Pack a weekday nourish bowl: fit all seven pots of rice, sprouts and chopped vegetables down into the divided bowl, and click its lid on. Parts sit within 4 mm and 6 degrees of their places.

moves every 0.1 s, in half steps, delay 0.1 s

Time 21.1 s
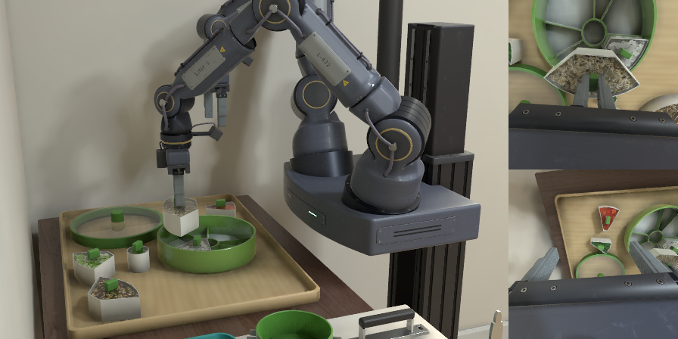C516 R474580648500600500534500406110e538486677 L456613585500600500509500400012e511506559

L500498502500506500500
hold
hold
hold
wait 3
L502510498
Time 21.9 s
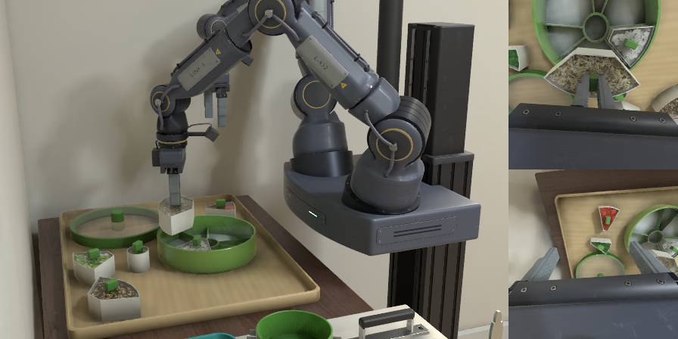C516 R474580648500600500534500406110e538486677 L455613586500600500504500400012e511506559

L502524498
L502534498
L502538500
L502538500
L504540498
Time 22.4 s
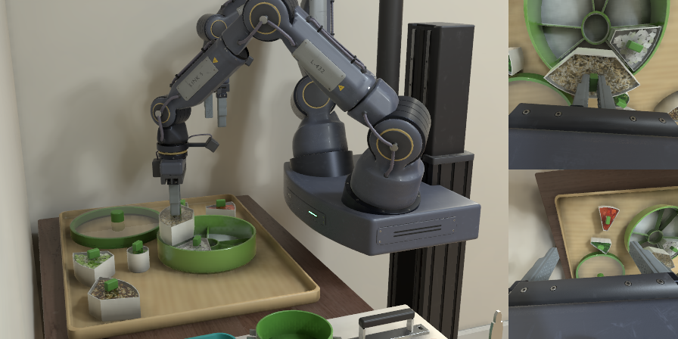C516 R474580648500600500534500406110e538486677 L455622586500600500504500400012e507511561

L502538498
L502534498
L502522500
L502512500500500502516
hold
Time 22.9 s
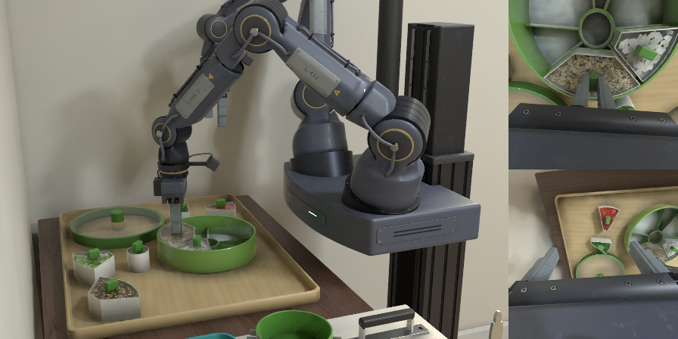C516 R474580648500600500534500406110e538486677 L455631586500600500504500400012e504515562

hold
hold
hold
hold
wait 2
L502472498
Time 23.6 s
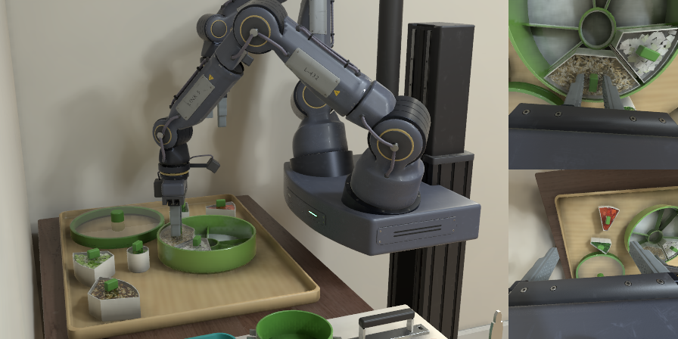C516 R474580648500600500534500406110e538486677 L455631586500600500504500400028e504515563

L503446494
L494442477500492500500
L485460452500484498500
L471478414500472500500
L462492385500460500500
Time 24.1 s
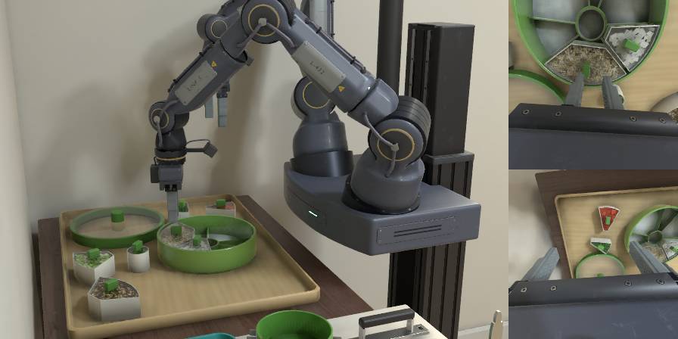C516 R474580648500600500534500406110e538486677 L452620578500600500512500401028e507510556

L459498375502456500500
L458498371500454500500
L458498369500454500500
L457500375500456500500
L457504375500456502500
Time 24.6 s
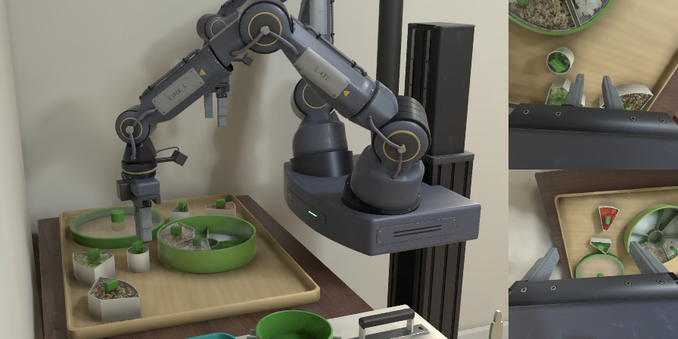C516 R474580648500600500534500406110e538486677 L440620544500600500552500414028e504517541

L463510383500460502500
L472516410498470500500
L482518444498480500500
L493512473
L499502494500498502500
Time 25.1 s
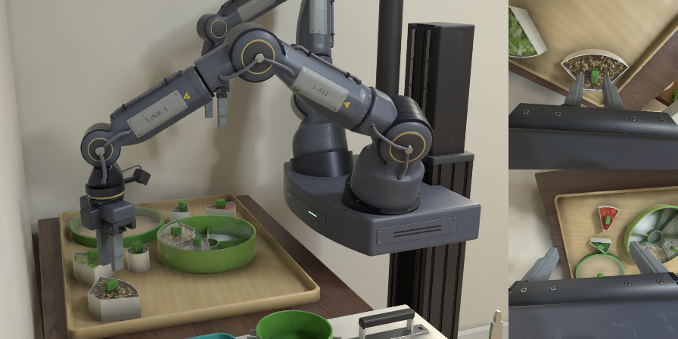C516 R474580648500600500534500406110e538486677 L432624520501600500574499433028e499527533

hold
L502498500
L502502500
L502516500
L502534500
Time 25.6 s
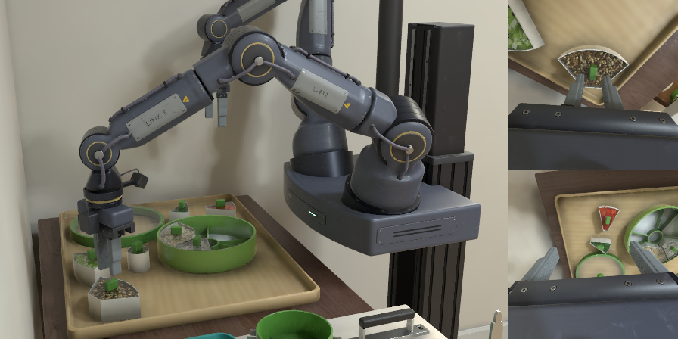C516 R474580648500600500534500406110e538486677 L432624520500600500574500433028e499527533

L502540500
L502534500500500500480
L502518500
L502504500
hold
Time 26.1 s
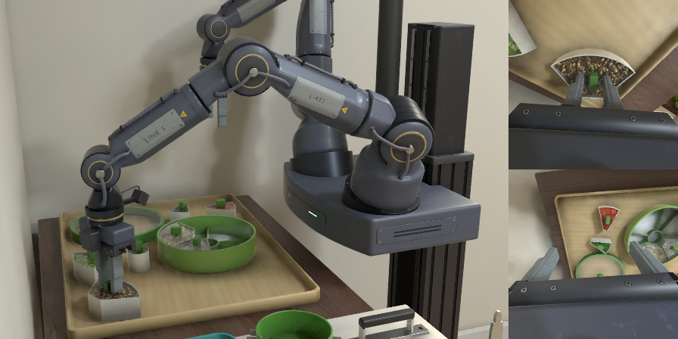C516 R474580648500600500534500406110e538486677 L432632520500600500574500433028e497531533

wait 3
L502500500500500500496
hold
hold
L512466517500498500500
L524434537
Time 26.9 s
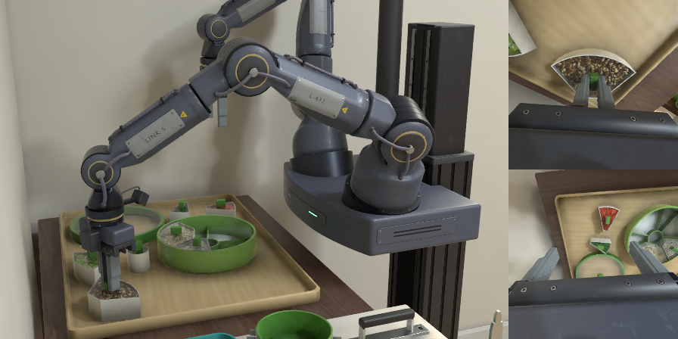C516 R474580647500600500534500406110e538486677 L433628523500600500575500434012e498529534

L541416563500498500500
L555420585500498500500
L560442593500496500500
L560468593
L562486595500496498500
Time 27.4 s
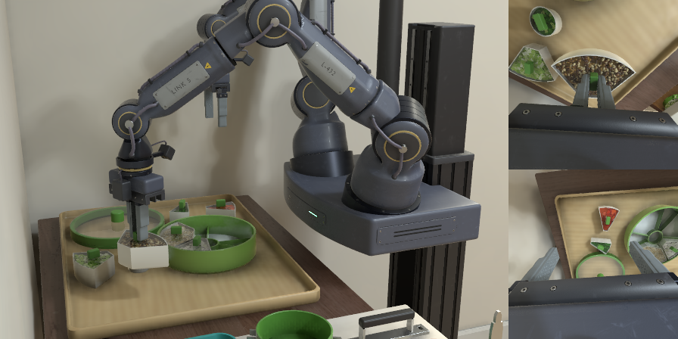C516 R474580648500600500534500406110e538486677 L446614543499600500576500435012e510508545

L562494595500496498500
L560498593502496500500
L560498593502496500500
L562498595
L560498593500496500500
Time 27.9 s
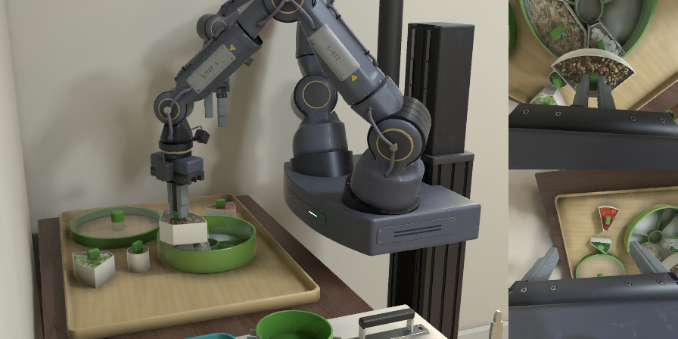C516 R474580648500600500534500406110e538486677 L463613569500600500578500438012e518500558

L558498591500496500500
L560498593500496500500
L558498591
L557500585500498500500
L543498565
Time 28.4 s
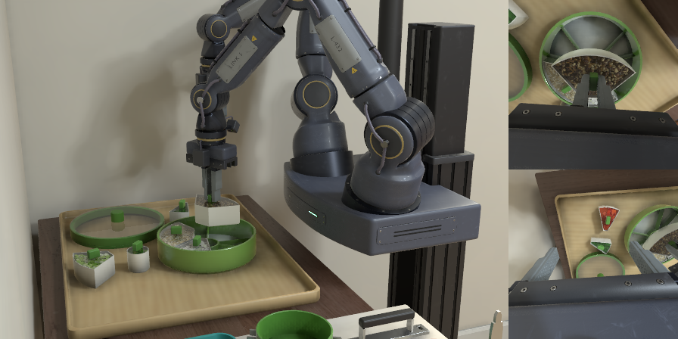C516 R474580648500600500534500406110e538486677 L478613594500600499580500441012e527496573

L528498541502498498500
L514498518
hold
hold
hold
L500510500
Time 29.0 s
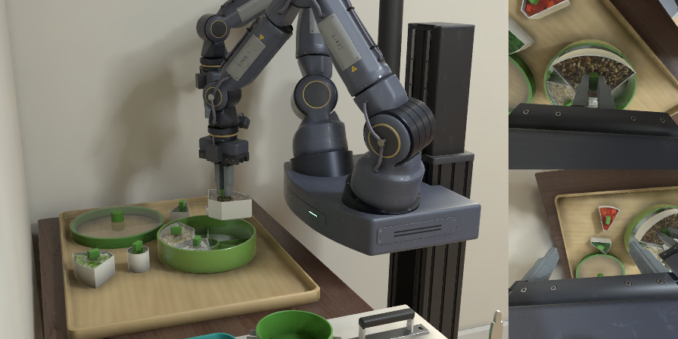C516 R474580648500600500534500406110e537486677 L482613600500600500581500441012e528496576

L500526500
L502536498
L502538498500500502500
L502538498
L502540498
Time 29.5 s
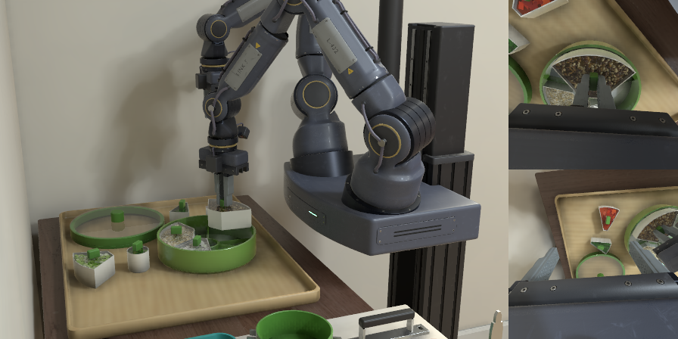C516 R474580648500600500534500406110e538486677 L481623600500600500581500441012e523501579

L502540498
L502536498
L502522500
L502512498500500500517
L502502498
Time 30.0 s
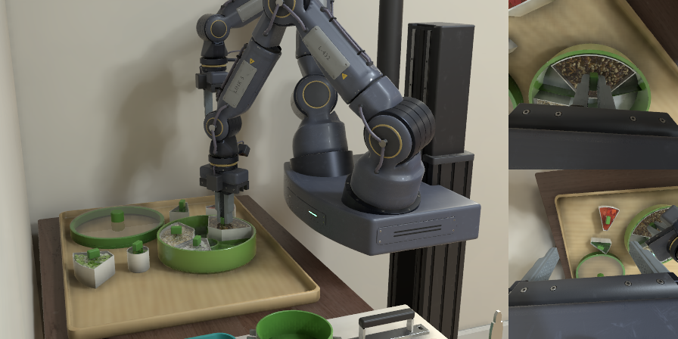C516 R474580648500600500534500406110e538486677 L482631600500600500581500441012e518506582

hold
hold
hold
hold
hold
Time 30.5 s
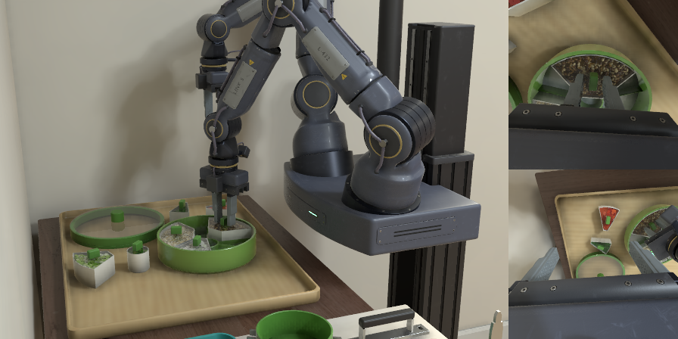C516 R474580648500600500534500406110e537486677 L482631600500600500581500441029e518506582

hold
R496510496500516500460 L502466498
R489526491500536500460 L502430496
R480544484500562500460 L508406483e549446455
R472560481500582500460 L514400463
R468568478500592500460 L519406436
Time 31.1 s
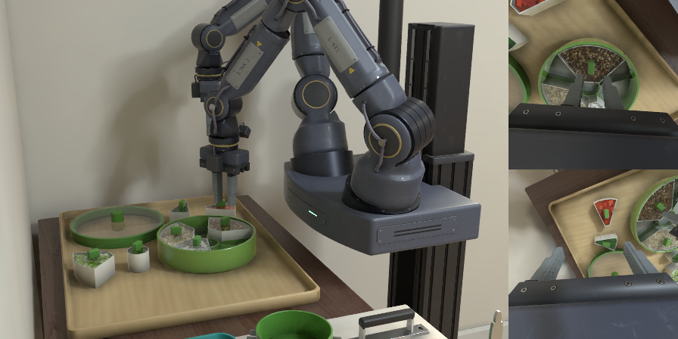C516 R469590645500600500491500400077e525486676 L483613596500600500581500441029e529495573

R468568478500594502460 L524420414
R468566478500594502460 L527448404
R468566480500596502460 L529474403
R468566480500596502473 L527492402
R468566478500594502500 L527498404
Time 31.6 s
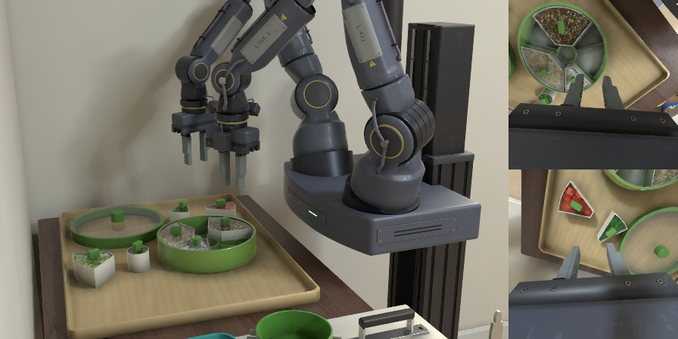C516 R460609640500600500417500444028e502492672 L489601571500600500581500441029e542486554

R468564480500592500500 L527500404
R472560483500586500500 L527500404
R479546486500566502500 L529498405
R487526491500542502500 L529498405498498500500
R494512495500520502500 L526498406
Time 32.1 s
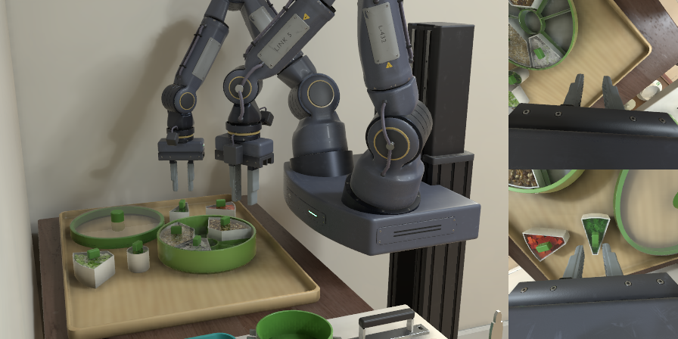C516 R453623635500600500400500509028e487499661 L496601545500600500581500442029e550485540

L524500414
L520500432
R502498500500500500500 L513500457
L506498481
hold
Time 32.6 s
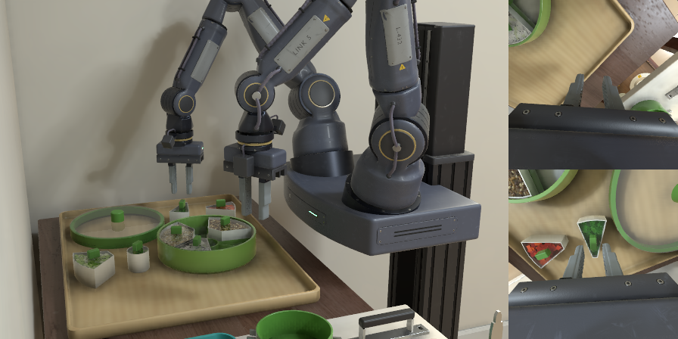C516 R452624635500600500401500511028e486499661 L500601529500600500581500442029e554485534

L502498500500500500500
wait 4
L502500502
L500500502
hold
hold
